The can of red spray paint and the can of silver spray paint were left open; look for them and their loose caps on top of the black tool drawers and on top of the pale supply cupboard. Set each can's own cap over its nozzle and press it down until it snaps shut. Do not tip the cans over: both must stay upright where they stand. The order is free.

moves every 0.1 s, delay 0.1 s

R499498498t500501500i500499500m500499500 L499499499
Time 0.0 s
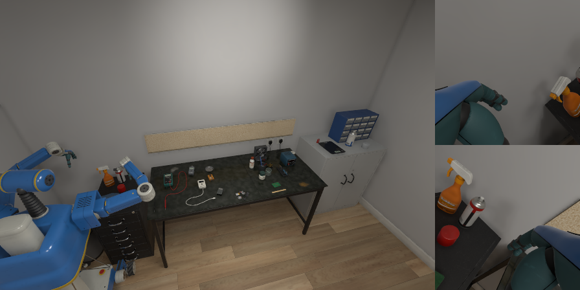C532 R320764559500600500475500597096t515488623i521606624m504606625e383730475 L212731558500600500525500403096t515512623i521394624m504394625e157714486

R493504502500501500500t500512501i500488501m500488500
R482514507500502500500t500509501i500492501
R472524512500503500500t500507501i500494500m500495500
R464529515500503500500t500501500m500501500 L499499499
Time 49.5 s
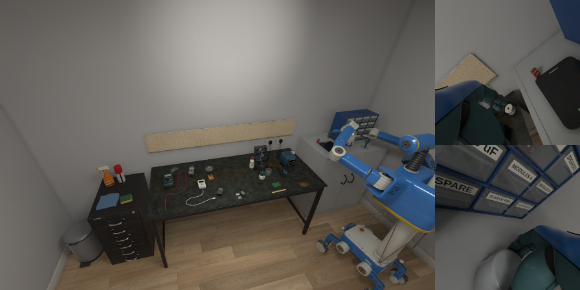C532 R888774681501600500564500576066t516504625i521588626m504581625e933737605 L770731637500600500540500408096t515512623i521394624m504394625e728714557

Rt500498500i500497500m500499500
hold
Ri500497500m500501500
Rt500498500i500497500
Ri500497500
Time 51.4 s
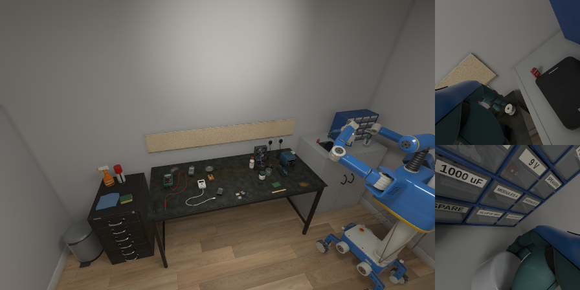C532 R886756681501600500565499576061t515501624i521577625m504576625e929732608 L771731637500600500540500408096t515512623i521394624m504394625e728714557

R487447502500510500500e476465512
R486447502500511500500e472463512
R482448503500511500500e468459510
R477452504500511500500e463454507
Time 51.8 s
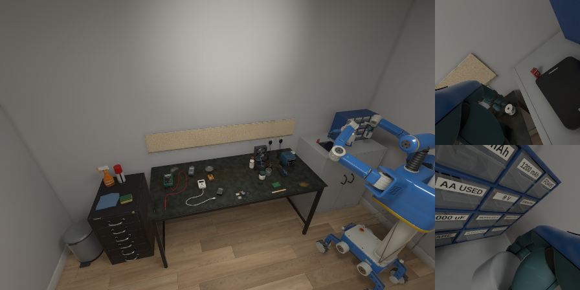C532 R880736683500600500575500566061t515501625i521577625m504577625e919717612 L770731637500600500540500408096t515512623i521394624m504394625e728714557

R470457506500512500500e456453505
R463463508501512500500e448456504
R458471509501511500500e442467505
R455479509501510500500e436478505
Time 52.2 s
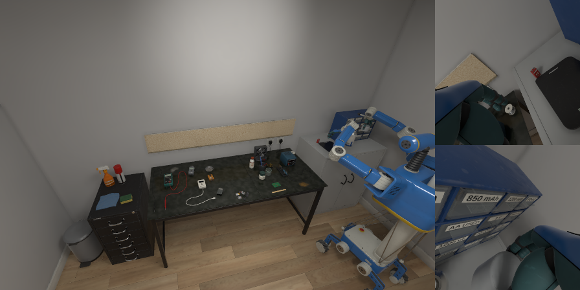C532 R867722687500600500585500553061t515501625i521577625m504577625e899700615 L770731637500600500540500408096t515512623i521394624m504394625e728714557

R457488509501510500500e436489503
R463494509501508499500e439496501
R474497506501506500500
hold
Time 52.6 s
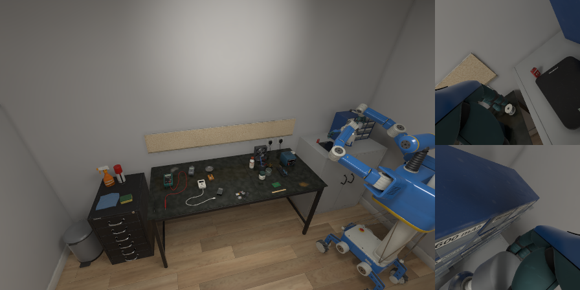C532 R853719690501600500590500543061t515501625i521577625m504577625e881697615 L770731637500600500540500408096t515512623i521394624m504394625e728714557

hold
R502499498
hold
R500500499t501511501i499492499m500498500
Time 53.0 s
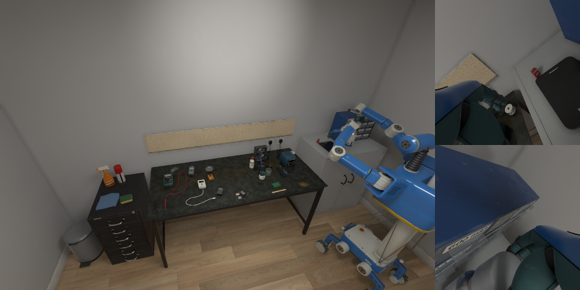C532 R851719691500600500591500542061t515501625i521577625m504577625e875697615 L770731637500600500540500408096t515512623i521394624m504394625e728714557

R501507500500499500500t502524499i499484497m501494498
R503515502500497500500t503539496i499475494m501489497
R504522503500496500500t503541495i499472493m501488497
R503523502500496500500t503541494i499470492m500487497
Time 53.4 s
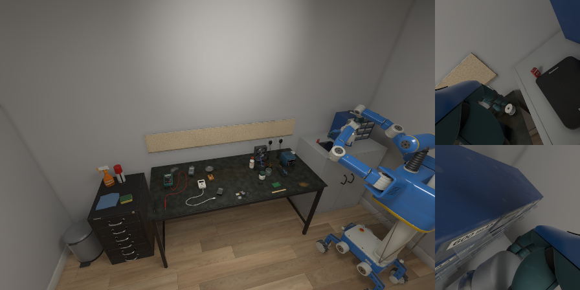C532 R852723692500600500590500544058t516503625i521577625m504576625e878698616 L770731637500600500540500408096t515512623i521394624m504394625e728714557

R502522501
R501518500
R501510500t502542493
R500503499
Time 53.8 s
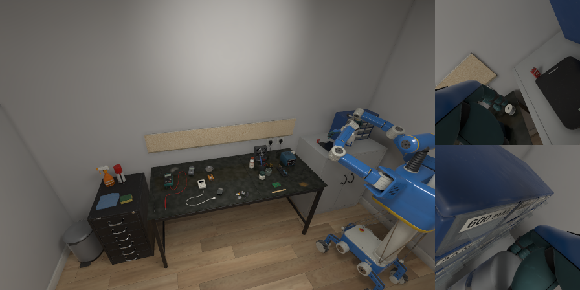C532 R853732693500600500588500547058t516503625i520577625m504575625e883703618 L770731637500600500540500408096t515512623i521394624m504394625e728714557

hold
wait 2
R500504498
R500509498
R500511498
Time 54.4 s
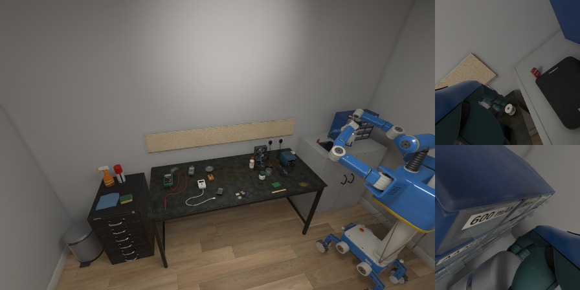C532 R853734693500600500588500547058t516503625i520577625m504575625e884704618 L770731637500600500540500408096t515512623i521394624m504394625e728714557

R500508499
R500507499
R500507498
R500508498
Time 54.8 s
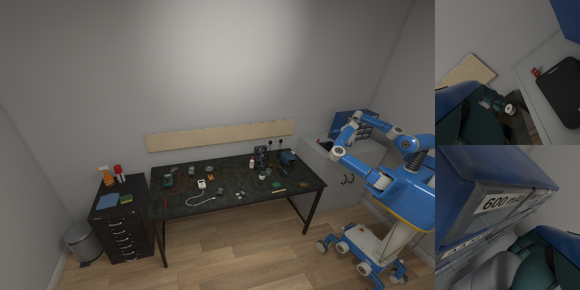C532 R853737693500600500588500547058t516503625i520577625m504575625e885705619 L770731637500600500540500408096t515512623i521394624m504394625e728714557

R500512498
R500516499
R500519500
hold
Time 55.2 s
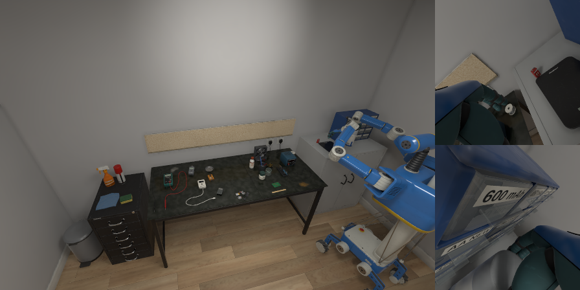C532 R853738692500600502589499546058t516504625i520577625m504575625e886706619 L770731636500600500540500408096t515512623i521394624m504394625e728714557

hold
R500512501
R500505501e496498500
R500498501
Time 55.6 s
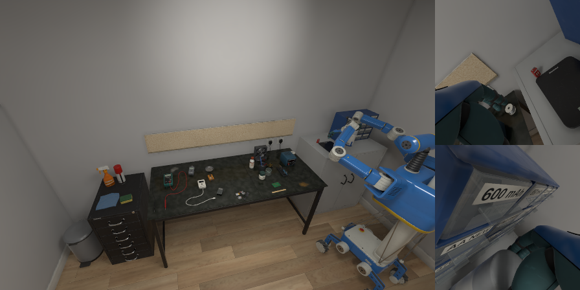C532 R853738692500600502589499546057t516504625i521577625m504575625e885706619 L770731636500600500540500408096t515512623i521394624m504394625e728714557

R500492500
R500490499
R500490498
R500492496
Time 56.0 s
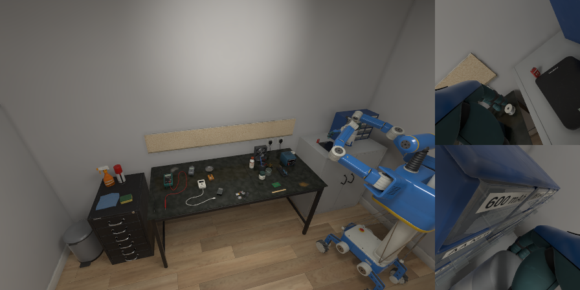C532 R853737693500600500588500547058t516504625i520577626m503575625e884705619 L770731637500600500540500408096t515512623i521394624m504394625e728714557

hold
hold
hold
hold
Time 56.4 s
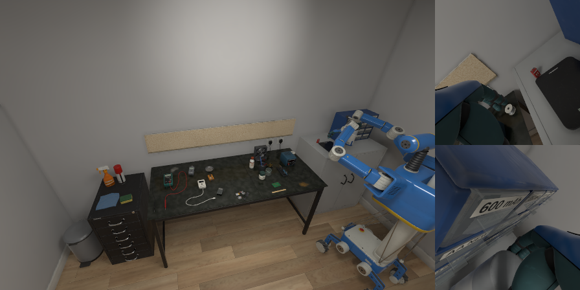C532 R853736693500600500588500547058t516504625i520577626m503575625e885704618 L770731637500600500540500408096t515512623i521394624m504394625e728714557

R500501498t502531497i500478495m501490497
R500505498t500511500i500492499m500497499
R500505498t500499500i500501500m500501500
Rt500497500i499503500m500503500
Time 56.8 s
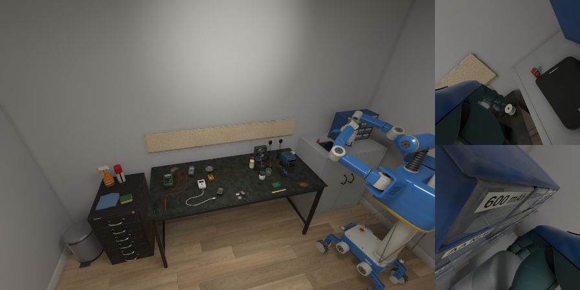C532 R853738693500600500588500547060t515502624i521578626m503576625e885705619 L770731637500600500540500408096t515512623i521394624m504394625e728714557

Rt500496500i499505500m500505500
Rt500488499i500522499m500522500
Rt500487498i501518500m500519500
R499498498m501513500
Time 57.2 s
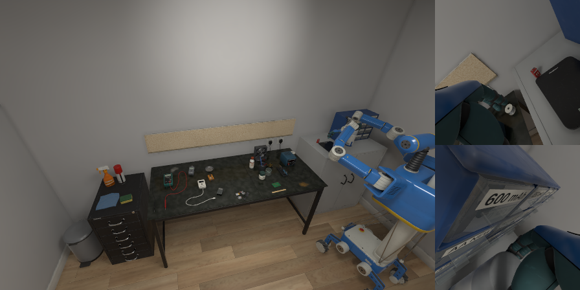C532 R853738693500600500588500547084t515492624i520592626m503590626e885705619 L770731637500600500540500408096t515512623i521394624m504394625e728714557

Rt500501501i501501500
R499496496t500507502i500499500
R502490487t500509502e507490496
R506483477e517479490
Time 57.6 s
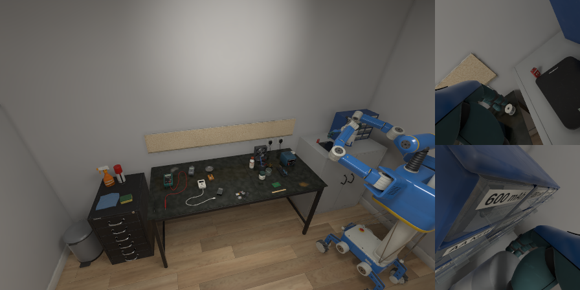C532 R852737691500600500588500547089t515493625i521597626m504597626e886704618 L770731637500600500540500408096t515512623i521394624m504394625e728714557

R511475465500499500500e527470484
R515472458500496500500e532466478
R516471457500490500500e537466473
R516473459499485500500e538469470
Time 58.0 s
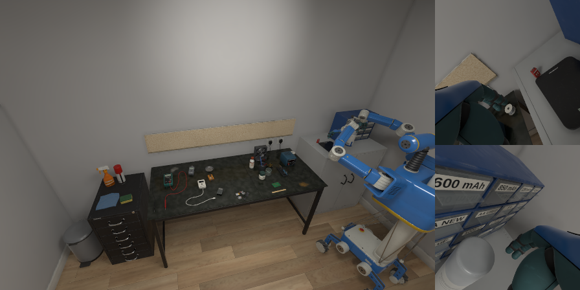C532 R857727677500600501585499552086t515496625i521597626m504597626e900691609 L770731637500600500540500408096t515512623i521394624m504394625e728714557

R515476463499484500500e535476471
R513480468499485500500e530487477
R508487480
R503494492499496500500
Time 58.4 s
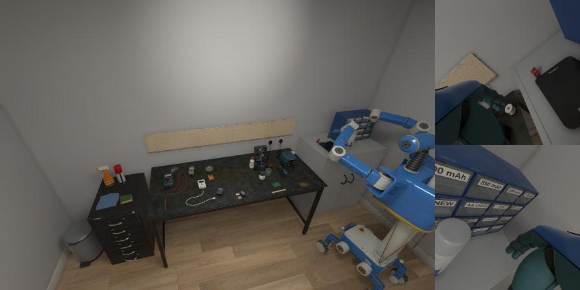C532 R863719664500600501574499568086t515496625i521597626m504597626e912684600 L771731637500600500540500408096t515512623i521394624m504394625e728714557

hold
hold
hold
hold
